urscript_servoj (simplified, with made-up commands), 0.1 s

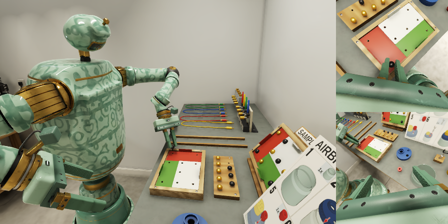R joints -64 49 78 137 135 -74 159, 291 -384 198, 53 52 -67, 70 -72 -1, 110. L joints 95 39 -111 134 -150 63 36, 382 52 71, 30 -42 -85, -82 -58 0, 16. Torso joints 323. Base. Camera 542 -675 474, -21 92 -32, 98 20 -7
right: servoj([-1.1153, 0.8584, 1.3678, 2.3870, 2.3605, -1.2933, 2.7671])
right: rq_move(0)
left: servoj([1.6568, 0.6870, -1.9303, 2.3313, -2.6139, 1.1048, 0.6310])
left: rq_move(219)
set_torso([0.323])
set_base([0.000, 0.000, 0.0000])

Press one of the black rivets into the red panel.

right: servoj([-1.1157, 0.8561, 1.3702, 2.3883, 2.3623, -1.2948, 2.7671])
left: servoj([1.6344, 0.6859, -1.9397, 2.3305, -2.6451, 1.1033, 0.6410])
left: rq_move(255)
